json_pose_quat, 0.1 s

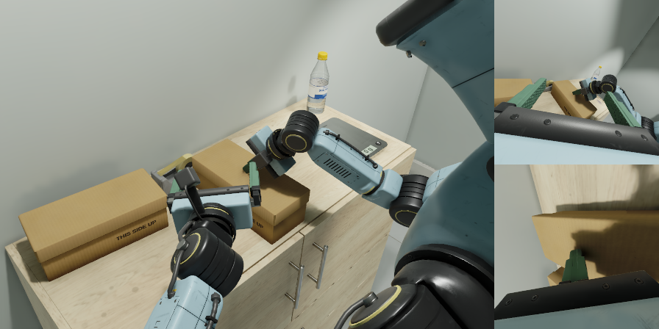R 576 -98 118, 62 11 -78, -76 -14 -63, 0. L 409 145 329, 72 -69 -11, -67 -73 15, 110. Camera -23 504 782, 56 -56 -61, -69 -72 2
{"right": {"position": [0.576, -0.098, 0.118], "rotation": [0.253, -0.724, 0.604, -0.217], "gripper": 0.000}, "left": {"position": [0.409, 0.145, 0.329], "rotation": [0.294, 0.709, -0.226, 0.600], "gripper": 0.110}}

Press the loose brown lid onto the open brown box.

{"right": {"position": [0.577, -0.111, 0.145], "rotation": [0.251, -0.722, 0.608, -0.216], "gripper": 0.040}, "left": {"position": [0.410, 0.145, 0.328]}}
